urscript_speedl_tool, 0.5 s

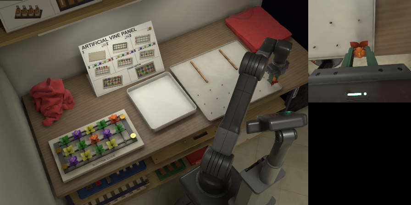R 565 1457 1263, 0 100 0, 89 0 45, 29. Base. Camera 1520, -4 79 61, 100 5 0

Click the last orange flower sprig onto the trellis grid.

speedl(in_tool([0.011, -0.191, -0.044, 0.00, 0.00, 0.00]), a=5)
rq_move(255)
set_base([0.000, 0.000, 0.000])
